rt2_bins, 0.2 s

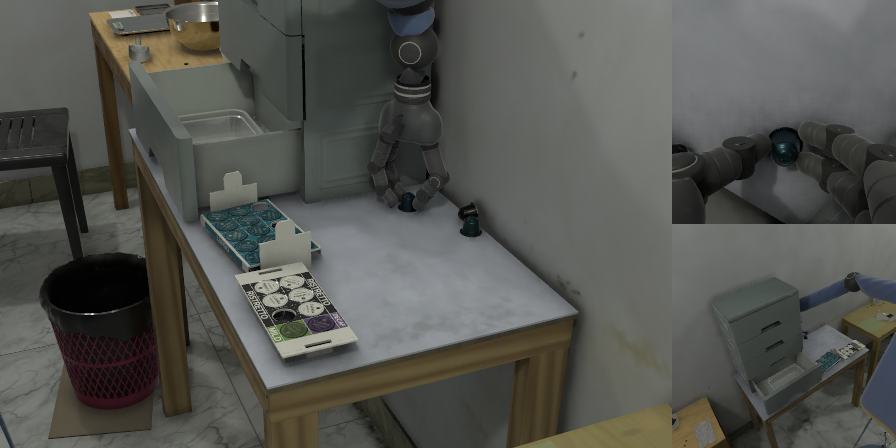R 924 -108 10, 0 0 -100, -50 87 0, 23, tips 0 -23 176, 15 22 178, -15 23 178. Base. Camera 224 -1342 695, 37 81 -46, 91 -42 0

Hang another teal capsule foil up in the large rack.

0 128 128 128 128 128 128 222 128 129 128 128 127 128 128 127 129 128 128 128
